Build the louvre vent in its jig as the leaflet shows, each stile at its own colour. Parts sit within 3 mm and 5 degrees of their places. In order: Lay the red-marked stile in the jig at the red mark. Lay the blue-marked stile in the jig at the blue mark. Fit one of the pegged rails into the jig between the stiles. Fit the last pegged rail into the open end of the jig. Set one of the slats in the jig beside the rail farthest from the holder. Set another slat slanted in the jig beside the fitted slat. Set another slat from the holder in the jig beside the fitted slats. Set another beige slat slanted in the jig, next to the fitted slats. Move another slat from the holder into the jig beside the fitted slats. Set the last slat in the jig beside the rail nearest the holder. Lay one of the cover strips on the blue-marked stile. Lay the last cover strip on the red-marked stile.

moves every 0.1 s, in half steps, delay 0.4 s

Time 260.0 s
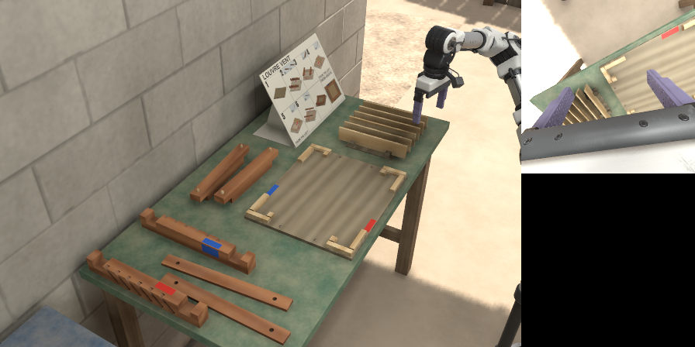C538 R618725599500600500425500433110e686699648

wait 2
B500503501
B501506501
B502509502
B502512503
B503515504
B503517504
B504520505
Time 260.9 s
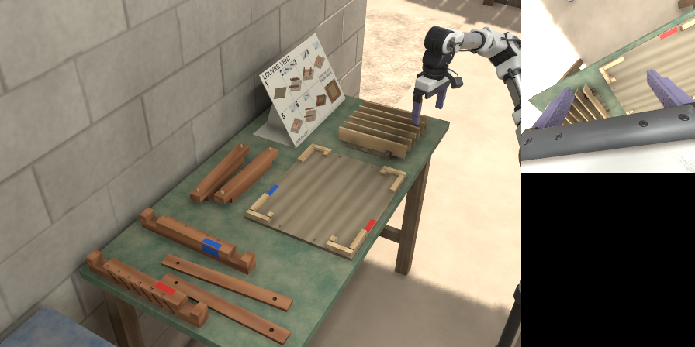C538 R617725597500600500426500433110e685699647

B504523505
B504525506
B504528506
B505530507
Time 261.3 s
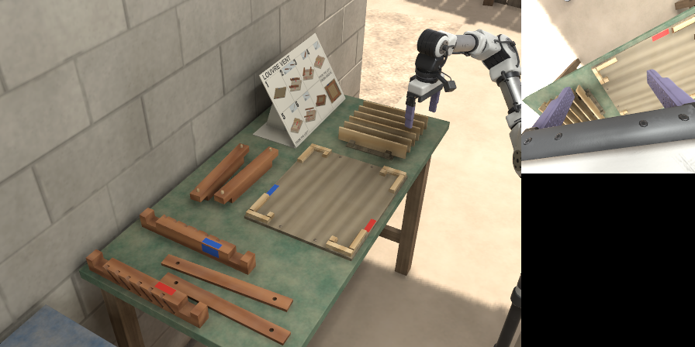C538 R610725593500600500426500432110e679699643

B506533508
B506534509
B506536509
B507538509
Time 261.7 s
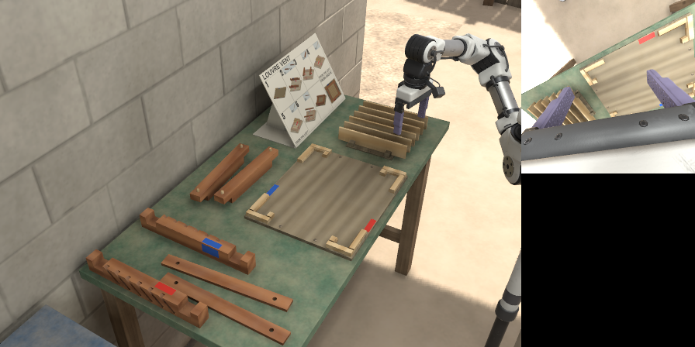C538 R600725584500600500428500431110e668699637

B507541509
B507542510
B507543510
B507544510
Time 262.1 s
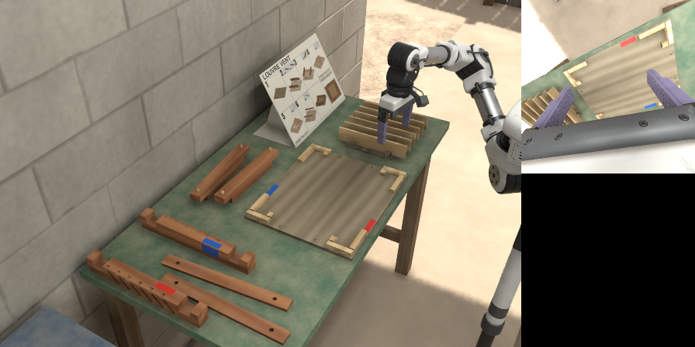C538 R588725575500600500429500429110e653699627

B508545511
B508546511
B508547511
B508548511
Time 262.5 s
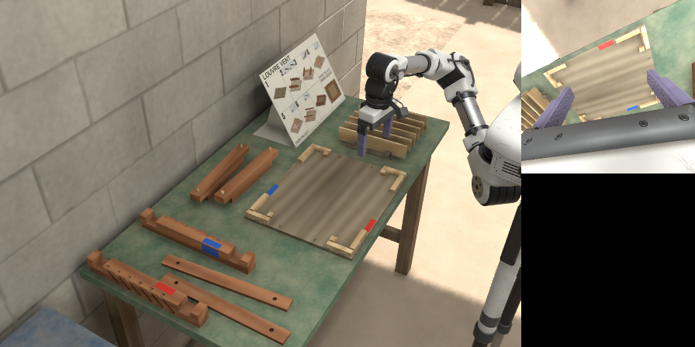C538 R570725559500600500431500427110e636699615

B508548512
B508548512
B508548511
B508547511
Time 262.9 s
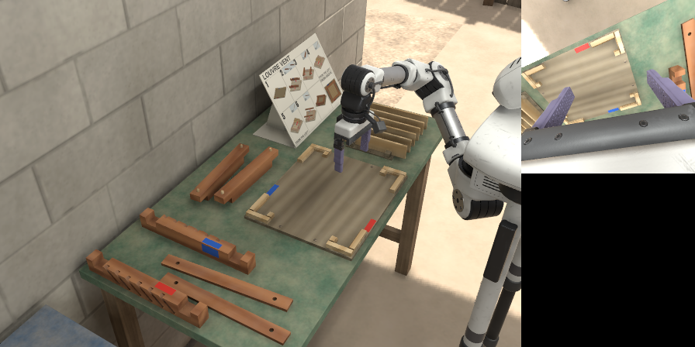C538 R552725543500600500434500425110e617699601

B508547511
B508546511
B508546511
B507545511
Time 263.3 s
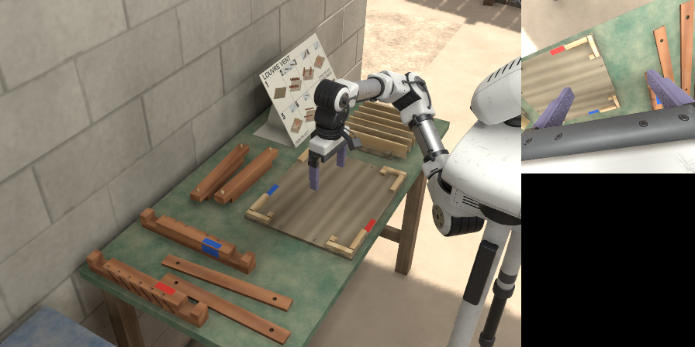C538 R537725528500600500436500423110e597699586

B507544510
B507542510
B507541510
B507539509
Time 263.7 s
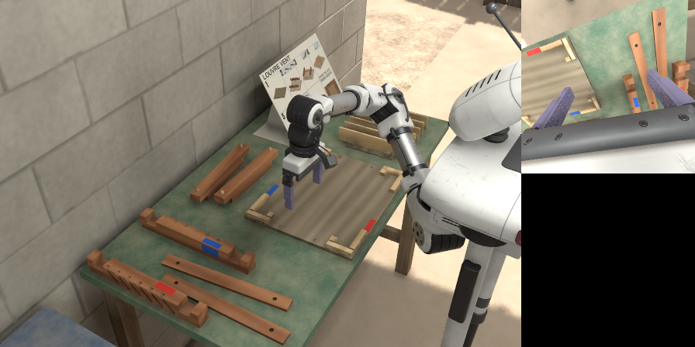C538 R519725508500600500439500421110e579699571

B507538509
B506536508
B505533508
B505531507
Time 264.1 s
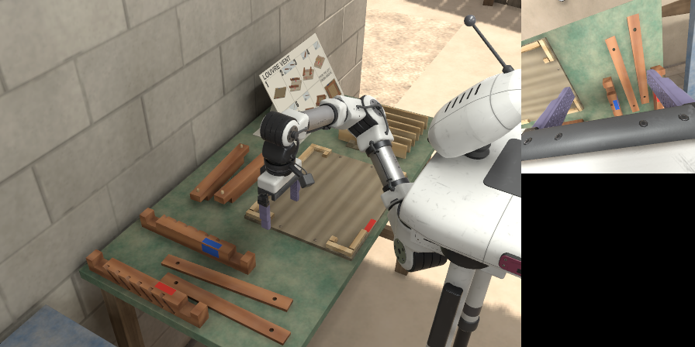C538 R504725492500600500441500419110e562699556

B505529507
B505527506
B504524506
B504521505
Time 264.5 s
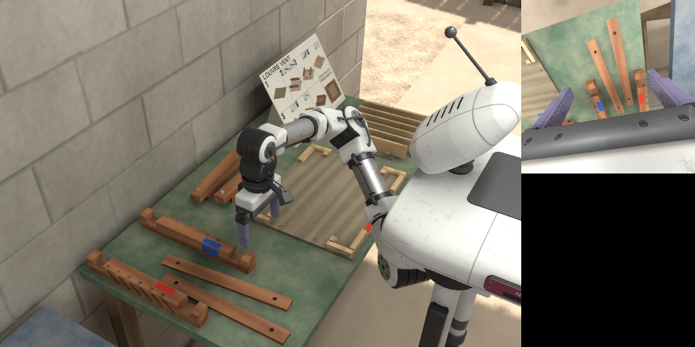C538 R493725478500600500443500418110e549699543

B503519505
B503516504
B502513503
B502510502
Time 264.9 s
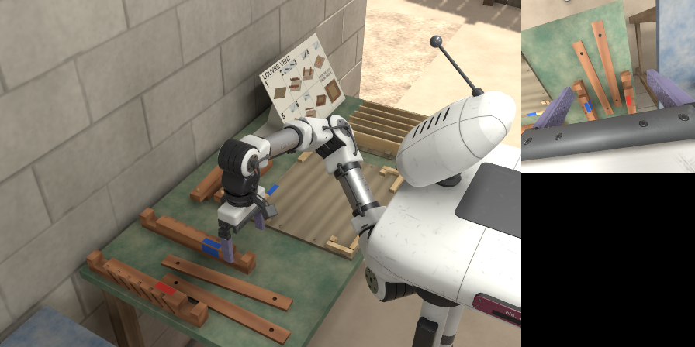C538 R484725468500600500445500417110e539699534

B501507502
B501504501
hold
hold
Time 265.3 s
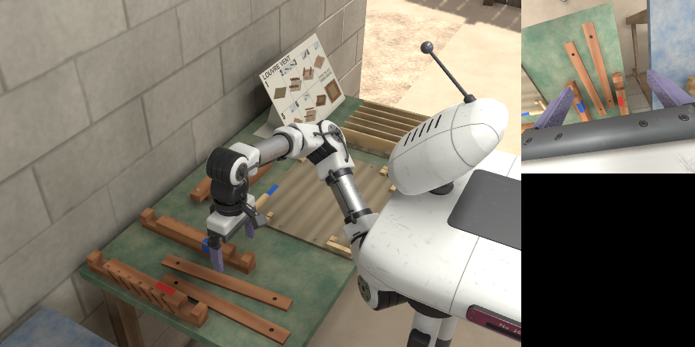C538 R480725462500600500445500416110e533699528

hold
hold
R485512509500500500497
R466524521500500500492
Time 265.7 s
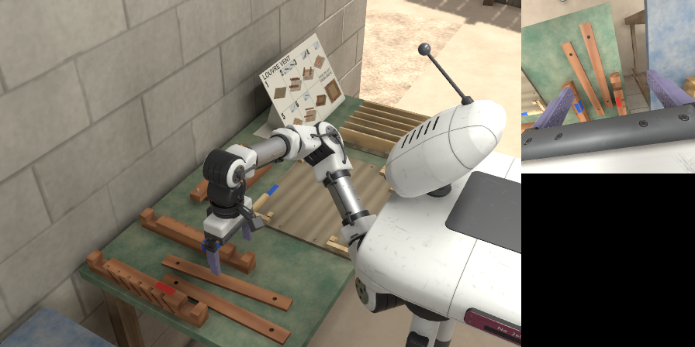C538 R479725461500600500446500416110e531699526

R443540535
R429550545500500500486
R418558552
R412562554500500500494
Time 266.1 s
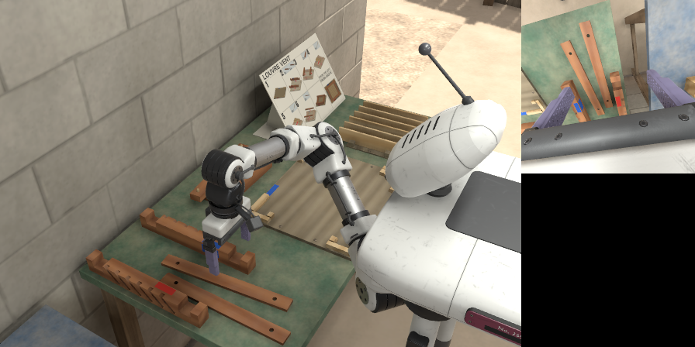C538 R477727462500600500446500416110e531700526

R411564555e470536503
R411564555501500503494
R410562557
R408562556501500503494
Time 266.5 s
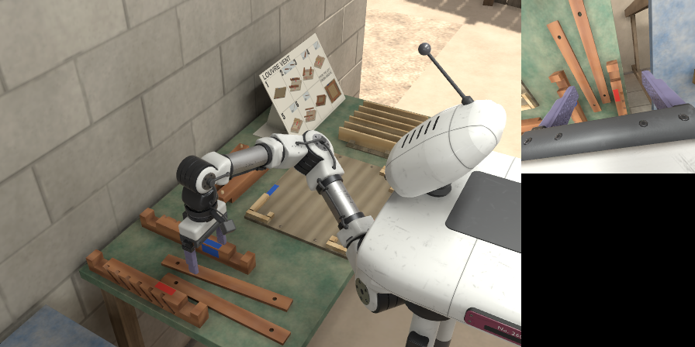C538 R462737472501600500446500416090e526707528

R408564556
R409564554502500501494
R411564555
R411564555501500503495
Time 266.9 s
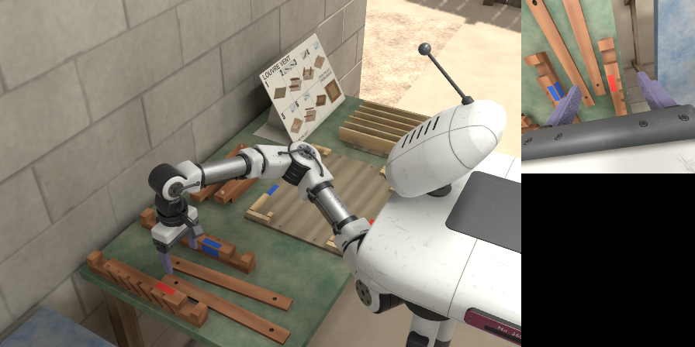C538 R443750483501600500446500416078e519715528

R419564551501500503500
R431562542
R453554530
R472542518
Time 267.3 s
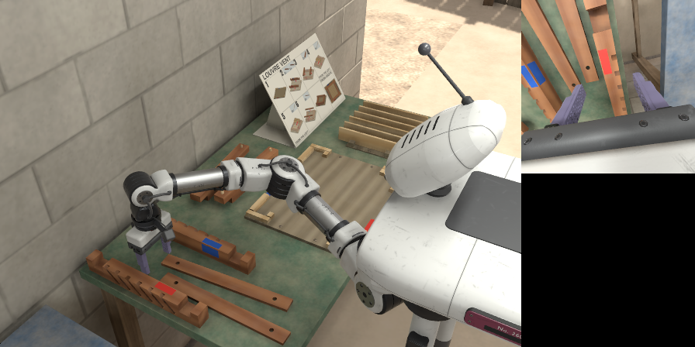C538 R425764495501600500446501416067e509722524

R487524509
hold
hold
hold
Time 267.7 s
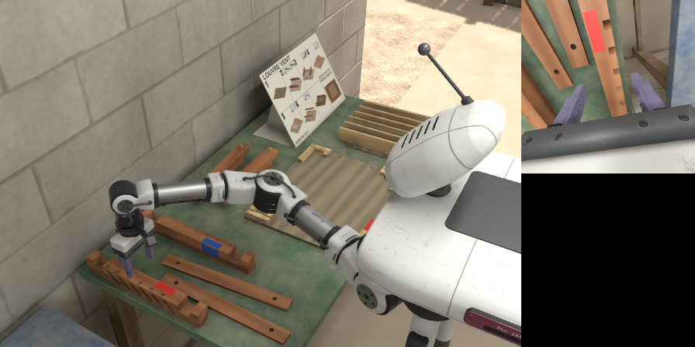C538 R413776503501600500446500416067e501729519

R502518497
R504540493
R506562494
R505570496
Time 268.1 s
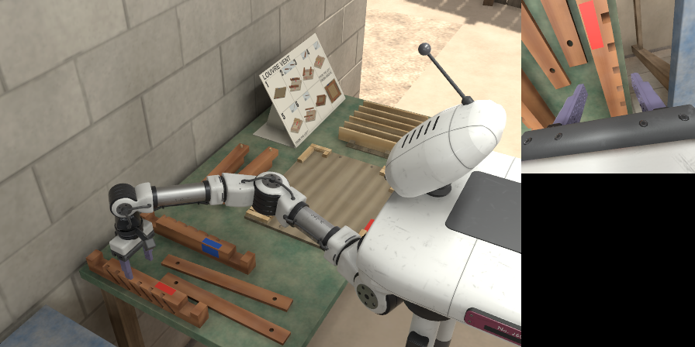C538 R412778503500600500446500416067e500731519

R501562498
R500546500500502500460
R500526500500502500460
R500508500500500500460
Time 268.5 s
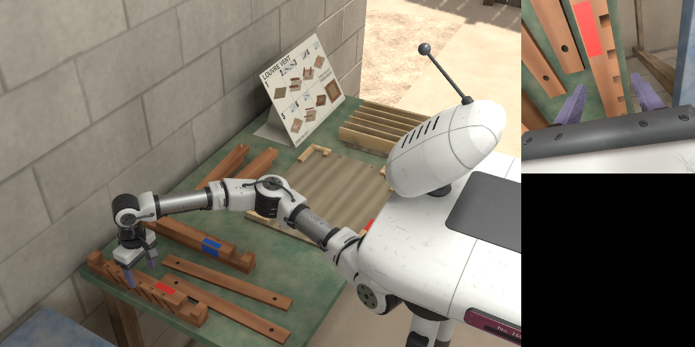C538 R413787502500600500446500416067e501734520

R500500500
hold
R500500500500500500460
R500500500500500500460
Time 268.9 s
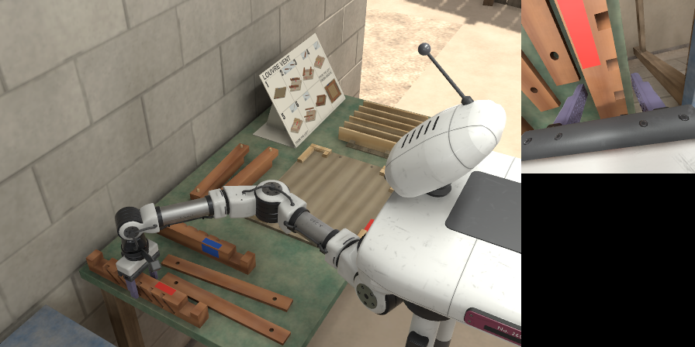C538 R413796502500600500445500416067e501739521

hold
R500496500
R502476501
R505452503500502500500
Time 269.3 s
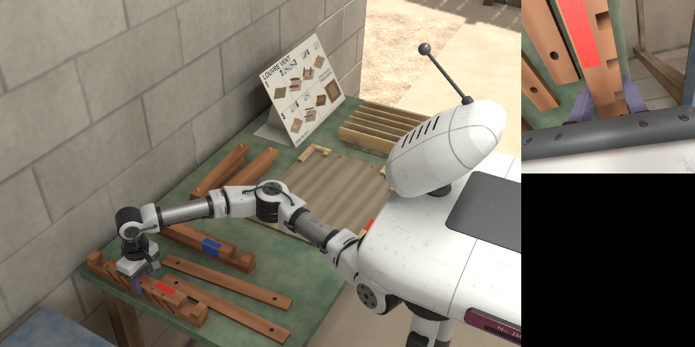C538 R413795502500600500445500416039e501739521

R523428512501506503500
R547418522501512503500
R577436536500520500500
R599462545498528499500
R614486552498532499500
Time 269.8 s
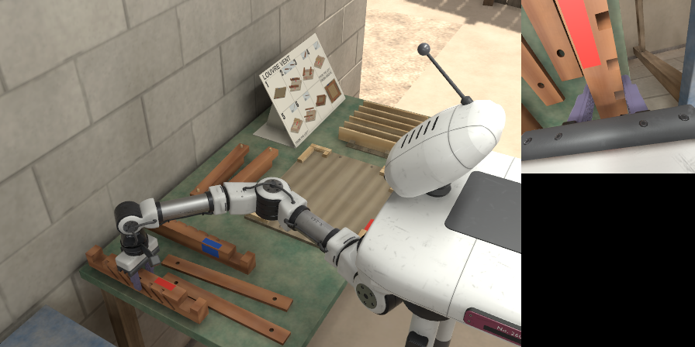C538 R414789503500600500444500417039e501737521

R619494555499532497500
R619498555499530497500
R617498554498532499500
R619498555498532499500
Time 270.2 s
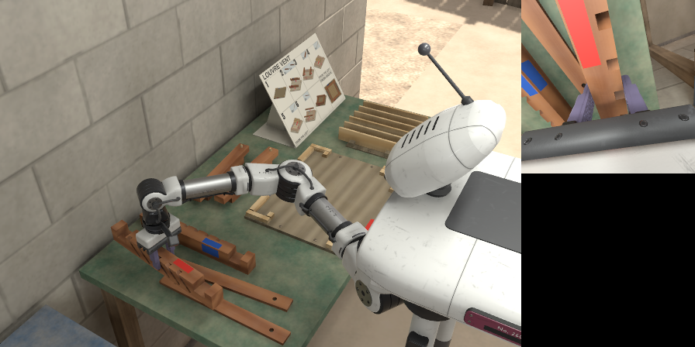C538 R431779510499600501432500427039e515730531

R619498555498532499500
R619498555500532500500
R617498554501532498500
R619498555499532497500
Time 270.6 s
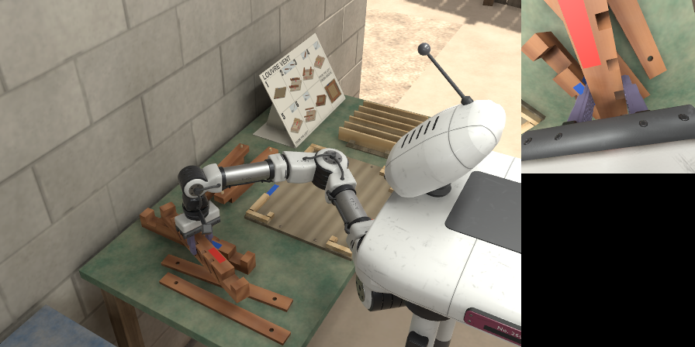C538 R455778521499600500417500445039e539729541

R619498555498532499500
R619498555500532500500
R617498554500532500500
R616498556498532499500
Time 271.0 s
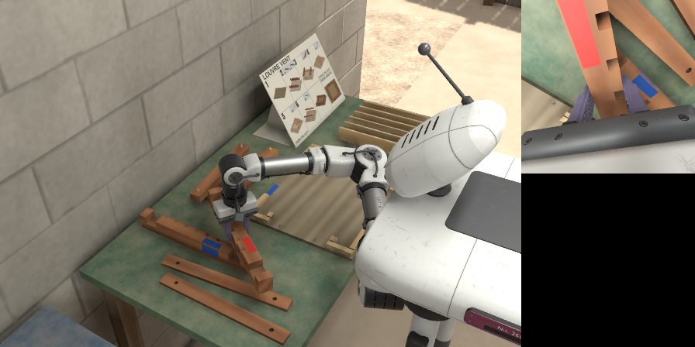C538 R479778533500600501406500465039e565729544

R616498556498532499500
R617498554500532500500
R617498554501532498500
R616496556501532498500
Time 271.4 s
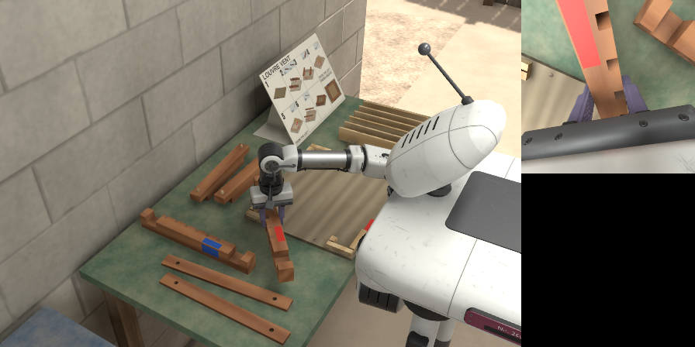C538 R504778544500600501401500488039e591730539

R616498556500532500500
R617498554500532500500
R617498554500532500500
R614496555501532498500
